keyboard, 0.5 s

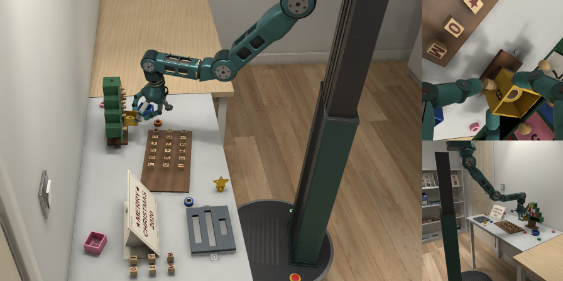R -225 1119 1459, -47 88 -11, -85 -48 -21, 45, tips 0 -23 149, 31 18 152, -29 17 152. Base. Camera 1228, 3 64 76, 100 -4 0

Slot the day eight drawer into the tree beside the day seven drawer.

> a21 r10 s10 i1 e5 l7 x15
